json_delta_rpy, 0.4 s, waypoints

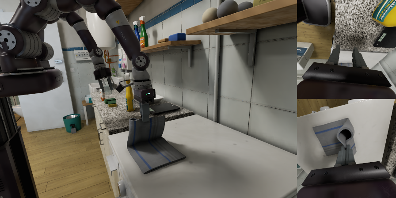R 453 -348 133, 0 -1 -100, 1 100 -1, 4. L 381 62 202, 14 -23 -96, 99 1 14, 40. Camera 233 -906 357, 38 89 -24, 91 -41 -6

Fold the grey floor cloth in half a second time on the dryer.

{"right": {"position": {"x": 3.7, "y": -71.4, "z": -22.8}, "rotation": {"roll": 3.8, "pitch": -0.2, "yaw": 0.0}, "grip": 0.00}, "left": {"position": {"x": -0.1, "y": -0.6, "z": -0.1}, "rotation": {"roll": 0.1, "pitch": 0.0, "yaw": 0.0}}}
